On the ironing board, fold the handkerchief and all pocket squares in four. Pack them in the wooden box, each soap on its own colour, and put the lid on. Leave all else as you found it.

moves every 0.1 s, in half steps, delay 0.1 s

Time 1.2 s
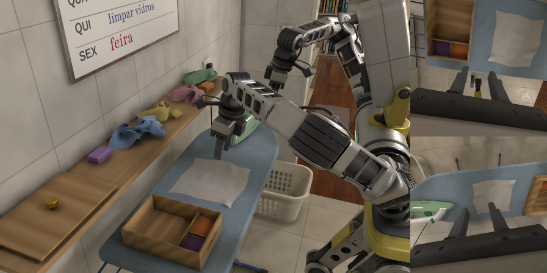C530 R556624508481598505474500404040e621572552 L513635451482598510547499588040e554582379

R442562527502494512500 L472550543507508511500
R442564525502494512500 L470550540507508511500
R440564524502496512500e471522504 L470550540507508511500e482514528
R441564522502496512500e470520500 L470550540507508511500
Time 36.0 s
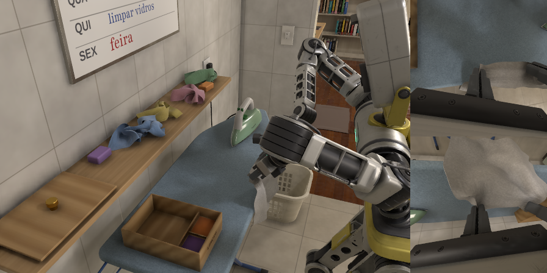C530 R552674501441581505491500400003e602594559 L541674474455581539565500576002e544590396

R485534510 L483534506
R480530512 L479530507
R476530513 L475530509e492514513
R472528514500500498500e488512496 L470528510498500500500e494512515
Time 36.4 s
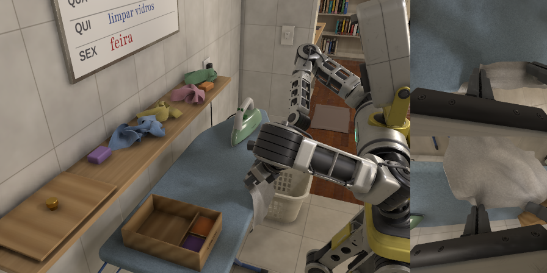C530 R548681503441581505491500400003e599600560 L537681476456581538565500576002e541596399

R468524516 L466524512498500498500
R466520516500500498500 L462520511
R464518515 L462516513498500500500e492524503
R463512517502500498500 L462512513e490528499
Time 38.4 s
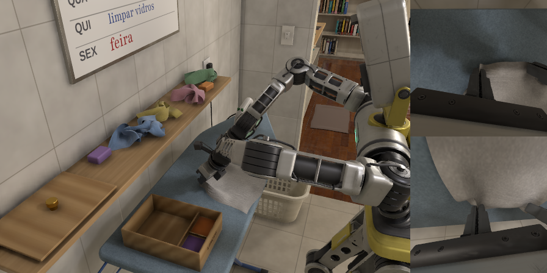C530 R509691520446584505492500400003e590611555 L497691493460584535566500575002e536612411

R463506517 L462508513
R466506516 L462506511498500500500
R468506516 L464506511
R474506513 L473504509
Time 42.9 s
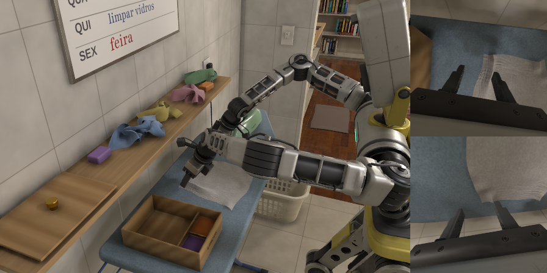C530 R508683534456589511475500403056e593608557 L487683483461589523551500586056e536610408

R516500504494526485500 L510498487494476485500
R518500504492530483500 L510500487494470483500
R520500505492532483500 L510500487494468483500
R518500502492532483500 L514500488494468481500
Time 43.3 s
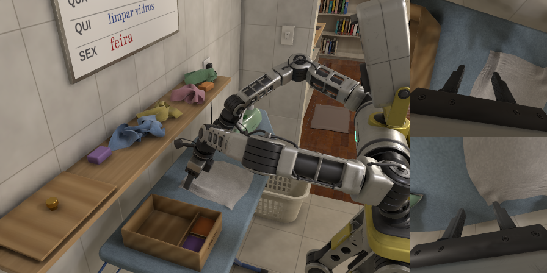C530 R512683534469594514456499410056e591607555 L489683481468594512534499594056e536610411

R518500500492532483500 L514500488494468481500e503498523
R516500498490532485500 L513502490496468483500
R516500500490532487500 L513500492496468483500
R516500498489532489500 L515502494498468484500
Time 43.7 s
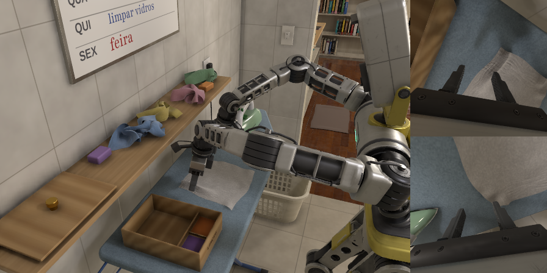C530 R516683535484598513435499424056e589608553 L492683478479598502509500600056e537610415

R515500496489532489500 L513502494500466484500
R513500496489534489500 L513500494500466484500
R513500496489534491500 L513500496502468486500
R513502496489532492500 L512500498504468488500
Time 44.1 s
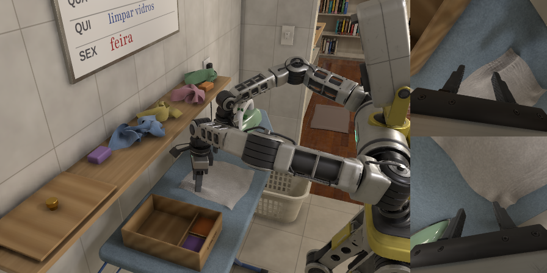C530 R519683534495600508418500442056e588609552 L495683477491600498484500599056e537612418

R513502494489532494500 L512500498504466488500
R509502493489534494500 L512502500504466488500
R509502491488534496500 L512504500506468489500
R508504489488534496500 L512506502506468489500
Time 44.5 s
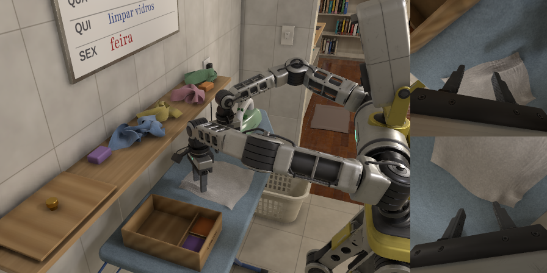C530 R521683532500600499406500465056e588610553 L498683477501600500460500592056e537613418

R508508489488534496500e503502504 L512508504506466489500
R506510489488534496500e505500505 L511510506507466491500
R506510487490534499500 L511510508507466491500
R504512484490534499500 L511512508507464491500
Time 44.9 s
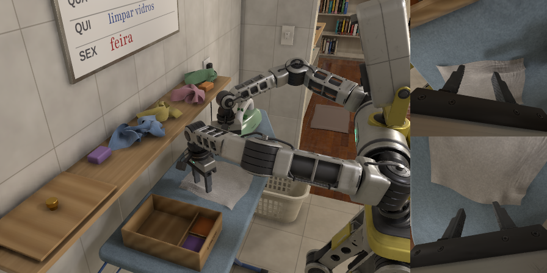C530 R522685530501600490400500490056e589611554 L500685478508600506438500578056e536615416

R502516482488534498500 L513514510507464493500
R503516480488534500500 L511516511507466493500e499502490
R502516482490536503500 L511516511509466493500e499498490
R500514484492534503500 L511514511509466495500e498500486
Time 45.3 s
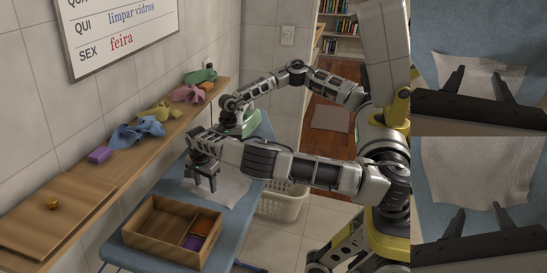C530 R523688526497598482401500517056e590612556 L503688480511598514419501559056e536616414

R498512484492530503500 L509512511508470497500
R500510486494524503500 L507512509506476497500
R501510492496516501500 L505508507504482499500
R499504496498508502500
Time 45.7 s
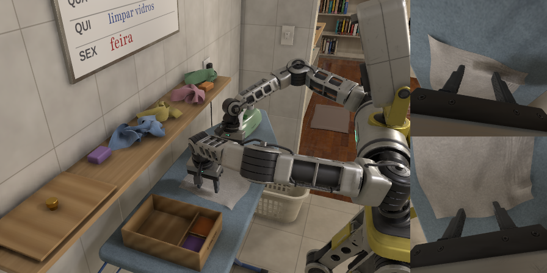C530 R523691522491597478407500537056e591613558 L505691482510597521409501541056e535616411

L500500500
hold
hold
R500506502 L498508500
R498514502 L498516502
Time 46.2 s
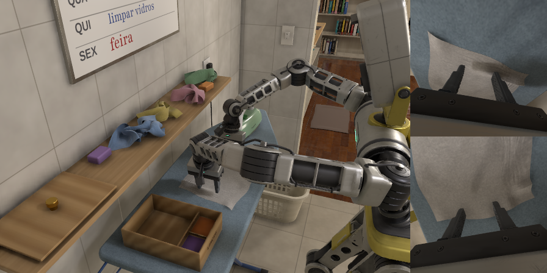C530 R523691522490597478408499539056e592613558 L505691482509597522408500539056e535616411

R498520502498500498500 L496520501
R498518502 L496520501
hold
R500502500
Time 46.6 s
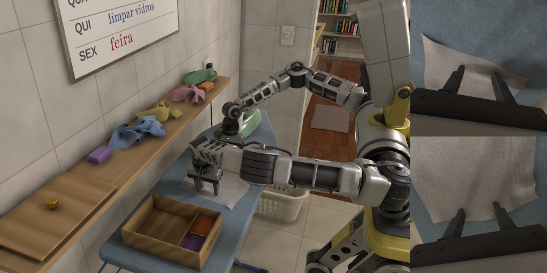C530 R523695523491597477408501539056e591615558 L504695482510597522408500539056e535619412

hold
L500500500
hold
R500504500 L500504500
R500508500 L500506500
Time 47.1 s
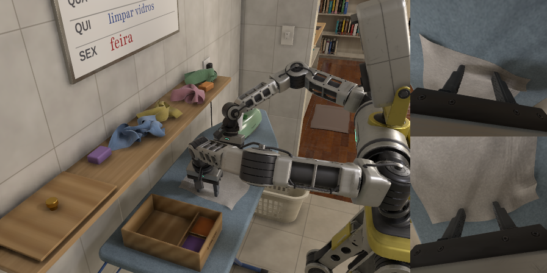C530 R523695523491597477408501539056e591616558 L504695482509597522408500539056e535619412

R500510500 L500508500
R500508500 L500508500
R500510500 L500508500
R500512500 L500510500500500498500
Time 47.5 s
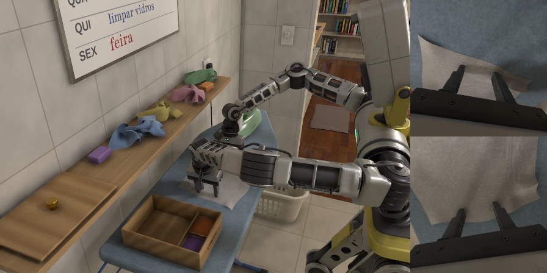C530 R523696523490597477408500539056e591616558 L504696482509597522408500539056e535619412

hold
hold
R500510500
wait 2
R500510500500500500497 L500510500500500500497
hold
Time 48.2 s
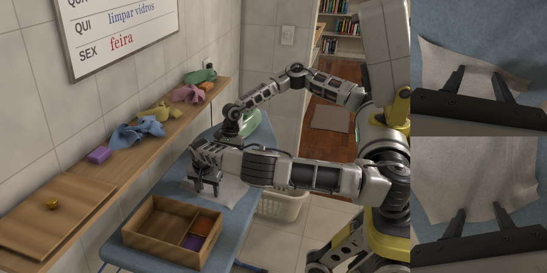C530 R523696523490597477408500539056e591616558 L504696482510597523408500539056e535620412

R500510500500500498497
L500510500500500500497
R500510500500500500497
L498510500500498500497
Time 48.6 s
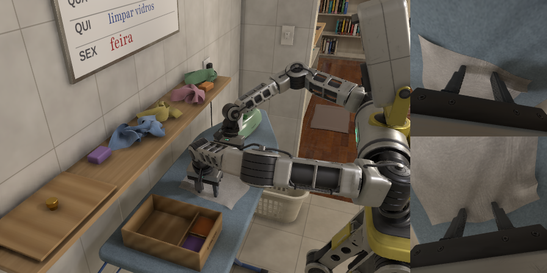C530 R522696523491597478408500539051e590616558 L504696482510597523408500539051e535620412

R502512500500498498497
L498510500500500500497
R500510502500500500497
L500512500498500500497
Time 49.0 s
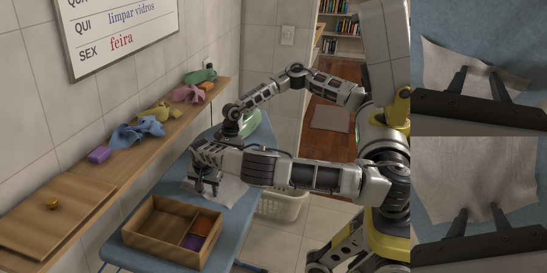C530 R523696523491597478408500538047e590616558 L504696482509597523408500539046e535620412

R500510502500500498497
R500512502 L500512500500500500497
R500512500500500500497
L500510498500500500497
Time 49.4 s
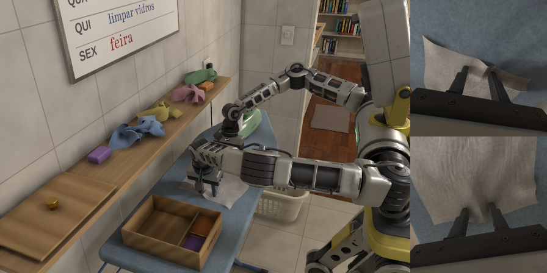C530 R522696523491597478408500539042e590616558 L504696482509597523408500538041e535620412

R502510500500500498497
L498512500500500500497
R500510502500500500497
L498510500498500500497
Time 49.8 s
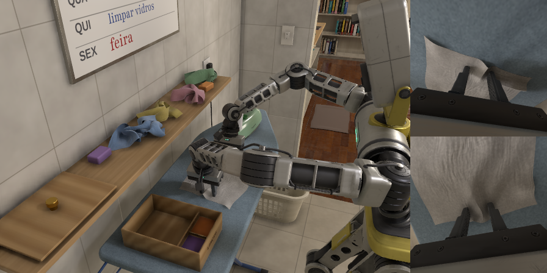C530 R523696523491597478408500539037e590616558 L505696482509597523408500538037e535620412

R500510500500500498497
L498512500500500500497
R500510500500500500497
L500512498500500500497
